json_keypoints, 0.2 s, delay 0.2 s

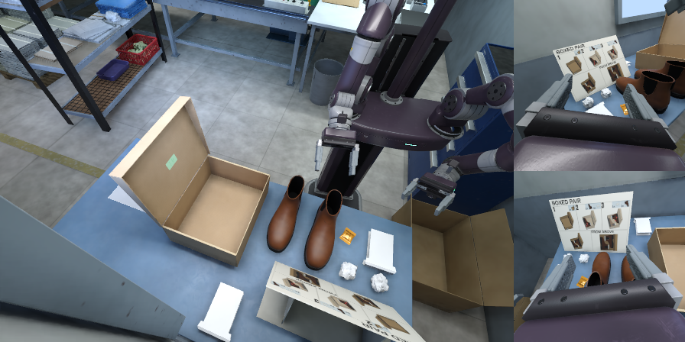R 398 -222 1120, 86 7 -50, 8 -100 0, 94. L 385 86 1021, 79 -61 -7, -60 -73 -33, 94. Base. Camera 903 -378 1727, -59 -10 -80, -21 98 4
{"right": {"points": [294.0, -230.3, 1180.3, 393.2, -165.4, 1120.3, 402.2, -279.0, 1120.5]}, "left": {"points": [290.8, 160.1, 1029.9, 350.9, 44.8, 1002.4, 419.2, 127.7, 1040.5]}, "base": [0.0, 0.0, 0.000]}

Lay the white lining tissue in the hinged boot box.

{"right": {"points": [293.5, -232.0, 1180.0, 392.7, -166.9, 1120.3, 401.8, -280.5, 1120.3]}, "left": {"points": [290.4, 159.0, 1030.1, 350.5, 43.8, 1002.5, 418.8, 126.6, 1040.8]}, "base": [-13.6, -41.6, -0.028]}
